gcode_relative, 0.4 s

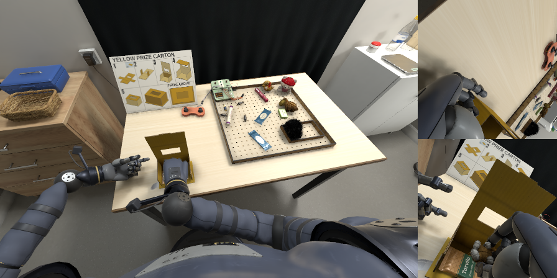R 372 98 850, 31 16 -94, 95 1 31, 8, tips 15 29 124, 15 61 126, 7 43 73, -10 41 65, -22 39 59. L 453 213 839, 21 -97 13, -38 4 92, 53, tips 15 -1 124, 15 -93 126, 7 -44 74, -10 -40 66, -21 -39 59. Head -7 54. Camera 122 -9 1390, 58 -7 -81, -13 -99 0

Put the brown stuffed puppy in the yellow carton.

T1 G91 G1 X26.9 Y2.9 Z-37.1 A0.0 B0.0 C0.0 S4.5
T2 G91 G1 X0.0 Y0.0 Z0.0 A0.0 B0.0 C0.0 S52.8
